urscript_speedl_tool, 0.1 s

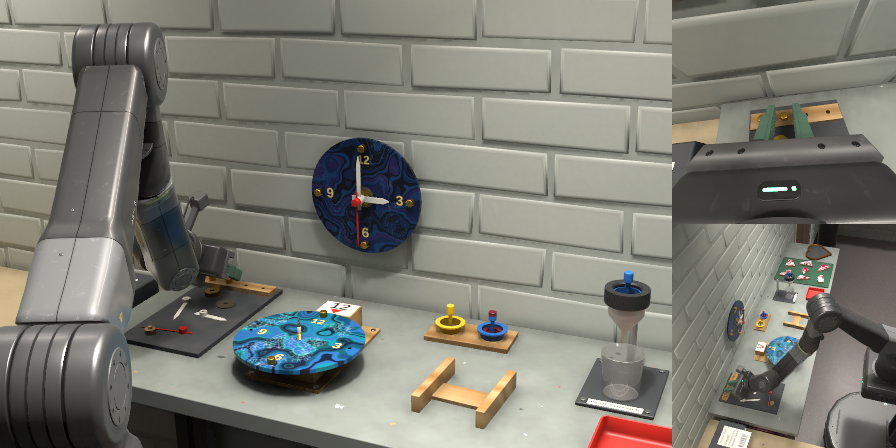R -210 612 1511, 40 57 72, 87 0 -49, 24. Base. Camera 649, -1 33 94, 100 4 0

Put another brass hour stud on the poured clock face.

speedl(in_tool([-0.013, 0.000, 0.007, 0.00, 0.00, 0.00]), a=5)
rq_move(200)
set_base([0.000, 0.000, 0.00])
